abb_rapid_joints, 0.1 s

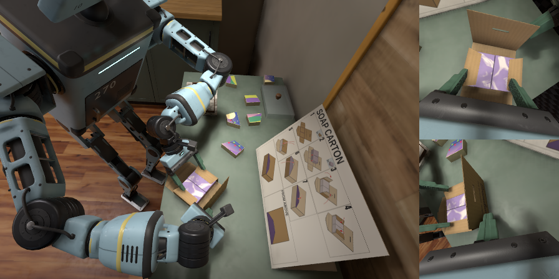R joints 92 34 -62 67 101 -81 -54, 594 -179 43, -12 60 -79, 96 -13 -24, 0. L joints 104 0 -97 99 38 -87 91, 484 -100 47, 58 -9 -81, -19 -98 -2, 92. Torso joints 371. Base. Camera 673 -382 695, -26 55 -79, 87 49 5
T_ROB_R: MoveAbsJ [91.6,34.3,-62.3,66.9,101.1,-81.1,-53.6], vmax, fine, tool0;
T_ROB_R: g_MoveTo 0.0;
T_ROB_L: MoveAbsJ [103.9,0.5,-97.0,98.8,37.6,-86.9,91.2], vmax, fine, tool0;
T_ROB_L: g_MoveTo 92.0;
Set_torso [371.0];
Set_base [0.0,0.0,0.0];

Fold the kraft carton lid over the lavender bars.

T_ROB_R: MoveAbsJ [90.5,32.8,-62.3,63.9,100.6,-80.8,-55.6], vmax, fine, tool0;
T_ROB_R: g_MoveTo 0.1;
T_ROB_L: MoveAbsJ [103.1,1.2,-97.1,98.6,37.5,-85.2,91.4], vmax, fine, tool0;
T_ROB_L: g_MoveTo 92.1;
